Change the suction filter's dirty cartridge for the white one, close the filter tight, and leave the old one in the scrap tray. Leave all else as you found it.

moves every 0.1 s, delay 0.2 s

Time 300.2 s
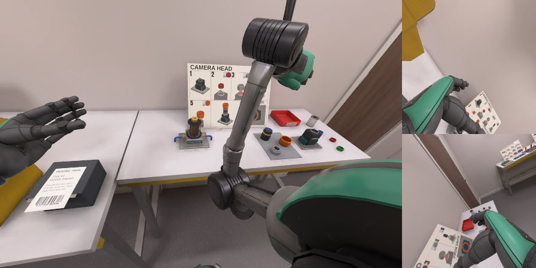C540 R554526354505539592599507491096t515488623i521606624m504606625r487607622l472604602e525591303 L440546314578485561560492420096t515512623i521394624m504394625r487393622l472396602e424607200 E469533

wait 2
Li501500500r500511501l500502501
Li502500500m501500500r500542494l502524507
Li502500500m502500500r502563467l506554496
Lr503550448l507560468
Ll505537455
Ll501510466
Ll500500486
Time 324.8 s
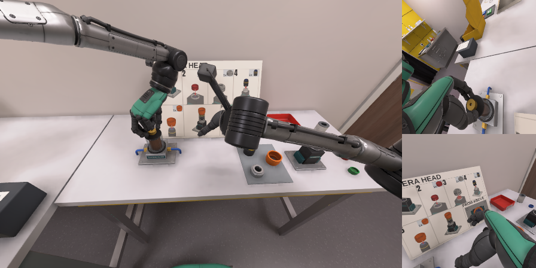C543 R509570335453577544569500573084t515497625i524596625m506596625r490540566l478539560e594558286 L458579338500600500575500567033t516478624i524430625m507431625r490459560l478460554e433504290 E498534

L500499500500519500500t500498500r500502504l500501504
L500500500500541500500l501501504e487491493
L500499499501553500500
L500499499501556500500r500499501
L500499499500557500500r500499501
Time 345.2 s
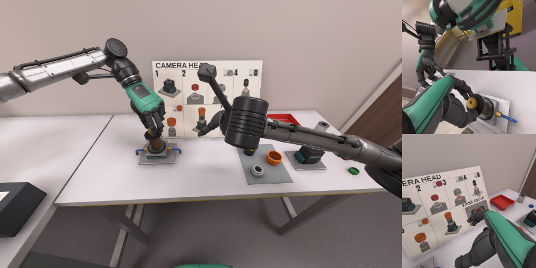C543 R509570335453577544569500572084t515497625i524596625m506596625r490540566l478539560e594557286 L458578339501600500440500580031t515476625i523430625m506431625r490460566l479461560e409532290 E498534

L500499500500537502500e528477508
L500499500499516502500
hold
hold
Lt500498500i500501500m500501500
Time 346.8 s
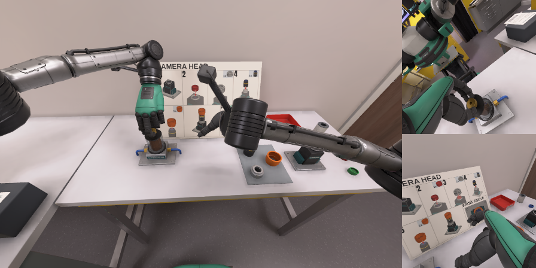C543 R509571335453577544569500573084t515497625i524596625m506596625r490540566l478539560e594558286 L459579339499600499497501600017t515469624i524436626m506437625r490460563l479461557e419527294 E498534

L499499500500443499500m499511496r500500497l500499498e456499477
L499499500500443499500r500500497l500500498
L499499500500442500500e454494465
L499498500500442499500r500499498l500499498
L499498500501443499500e461492461
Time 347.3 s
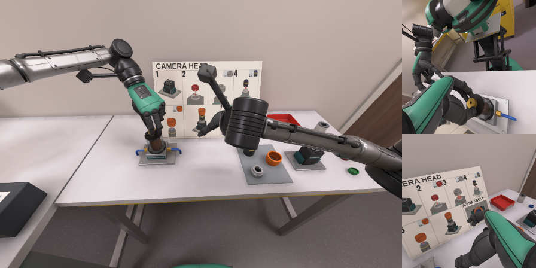C543 R509570335453577544569500573084t515497625i524596625m506596625r490540566l478539560e594558286 L458579339499600499416500555016t514468624i525437625m506437625r490460559l479461554e398525282 E498534

L499498500501445499500
L500498500501448499500i497512496r499499499l500499499e478487467
L500498500501451499500
L501498500500456499500e494480481
L501498500500460499500m500509496r500499499l500499499
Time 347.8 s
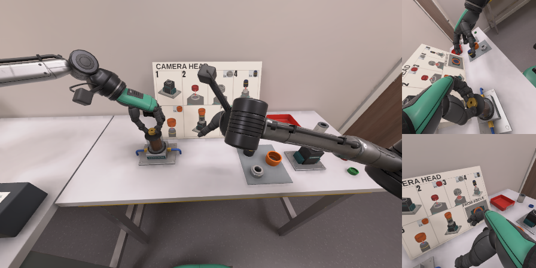C543 R509570335453577544569500573084t515497625i524596625m506596625r490540566l478539560e594558286 L458579339499600500409499459016t515468624i524436625m506438625r490459557l479459552e384520265 E498534

L501499499500461500500e501487494
L501499500500460500500e501499501
L501499500500459500500e503507509
L500499500500454500500e509505517
L500499500499448500500
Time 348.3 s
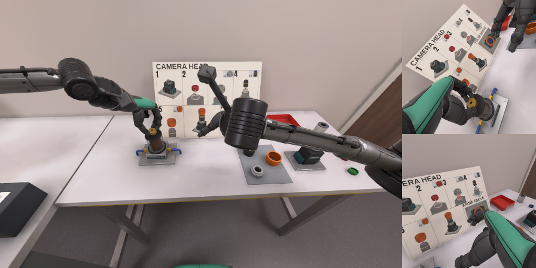C543 R509570335453577544569500572084t515497625i524596625m506596625r490540566l478539560e594558286 L458579339500600500461500408016t515469624i524436625m506438625r490458556l478458551e384516263 E498534

L501499501499444500500
L501499501499442501500e542482536
L500499501499442501500
L500500501499442501500e548487531
L500500501499442501500
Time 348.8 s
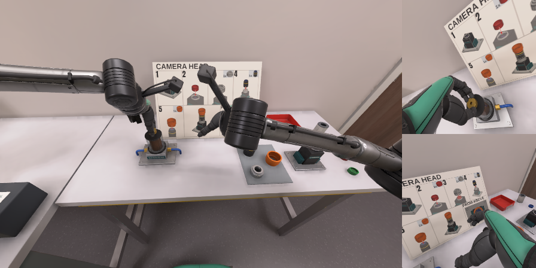C543 R509571335453577544569500572084t515497625i524596625m506596625r490540566l478539560e594558286 L458579339501600500554500416017t515469624i524437625m506438625r490458556l478458551e400510279 E498534

L499499500499442501500e544499524
L499500500498442501500i499509497r500499500e541500519
L499500500498443501500e540498515
L499500500498451500500e531497509
L499500500499461500500
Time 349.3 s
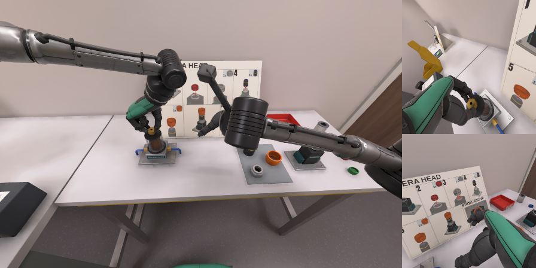C543 R509570335453577544569500572084t515497625i524596625m506596625r490540566l478539560e594557286 L458578339500600501600500504016t513470624i524438625m506438625r490457556l478458551e422508289 E498534

L499500500499468500500t506478492e515503505
L499501499498471500500e523490500
L499500500498480499500e521486497
hold
hold
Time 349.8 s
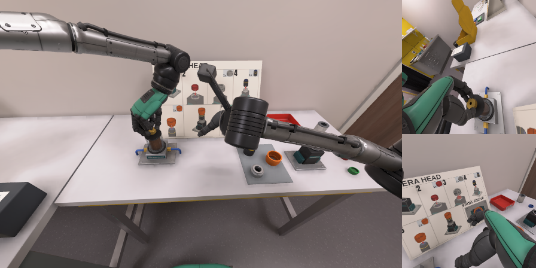C543 R509570335453577544569500572084t515497625i524596625m506596625r490540566l478539560e594557286 L458578339499600501577500564016t513470624i524438625m506438625r490457556l478458551e433505290 E498534

hold
Lt504487496i499506498m500505498
L499501500500503500500t501498500i500501500m500501500
L499501500500521500500t500501500i500499500m500499500
L499501499499541500500t500501500i500498500m500498500e487492493
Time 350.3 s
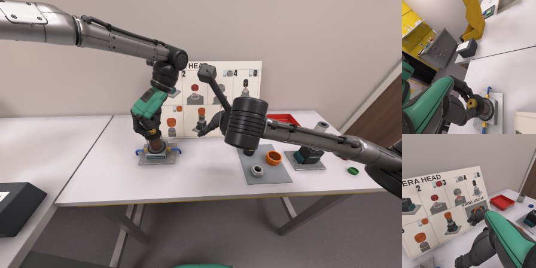C543 R509570335453577544569500573084t515497625i524596625m506596625r490540566l478539560e594558286 L458578339500600500575500566017t513470624i524437625m506438625r490457556l478458551e433504290 E498534

L500501499499552500500t500501500i500497500m500498500
L501500499500554500500t500501500i500497500m500498500
L501499499500553500500t500504499i500495500m500495500r500501502l500501502
L500499498500553500500t501503499r500503504l500501503e463496484
L500499499500553500500t501502500r500503505l501502506
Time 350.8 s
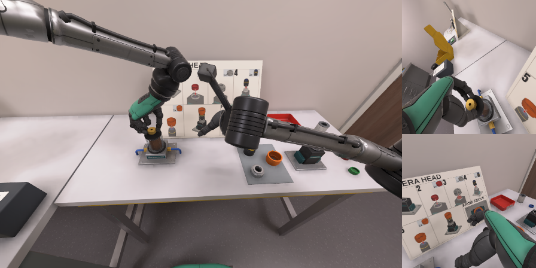C543 R509570335453577544569501573084t515497625i524596625m506596625r490540566l478539560e594557286 L458578339500600501600500493025t514474625i524434625m506434625r490457556l478458551e423498284 E498534

L500500499500553500500r500501506l500501504e452511481
L500500499500553500500m500499500r500500504l500500503
L500500499501553499500r500499503l500500502e448524474
L500499499501553499500r500500502
L499500499501552500500r500500502
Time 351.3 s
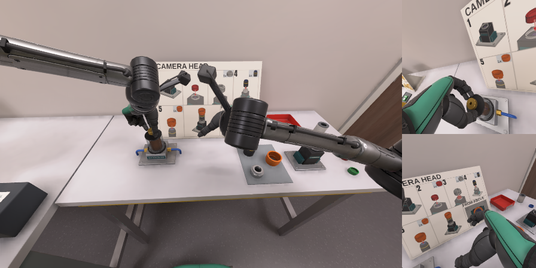C543 R509571335453577544569501573084t515497625i524596625m506596625r490540566l478539560e594558286 L458579339500600500550500413031t514477624i524431625m506430625r490460564l478460557e399505273 E498534

L499500500501550500500l501500501
L499500501500548499500
L499499501500545499500
L499500501500543499500l500501501
L499500501500542499500e494526503
